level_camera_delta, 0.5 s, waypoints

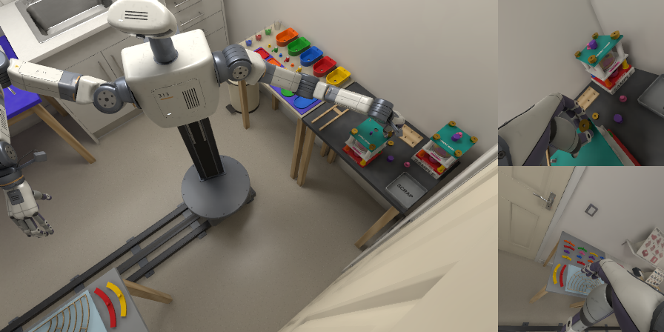R -673 871 312, 0 100 0, 30 0 -95, 96, tips 15 -12 123, 21 106 124, 4 106 125, -13 107 122, -28 104 102. L 525 1113 731, -1 100 0, -91 0 -41, 15, tips 22 -31 124, 25 -64 125, 6 -59 123, -10 -42 57, -22 -41 52. Base. Camera 1276, -5 88 47, 100 6 0

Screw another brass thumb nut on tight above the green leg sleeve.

R500500500500500500500 L501499500500507499485t491478492i497515495m500501499r499499499l500499499 B500500500
